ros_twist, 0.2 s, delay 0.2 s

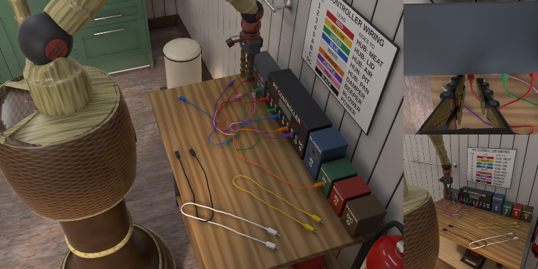R 705 281 70, 0 0 -100, 2 -100 0, 22. Base. Camera 160 -952 1088, 19 68 -71, 96 -29 -3

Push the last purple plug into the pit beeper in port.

twist: {linear: {x: -0.109, y: 0.053, z: 0.010}, angular: {x: 0.00, y: -0.01, z: 1.14}}
gripper: {position: 0.028}
cmd_vel: {linear: {x: 0.000, y: 0.000}, angular: {z: 0.00}}
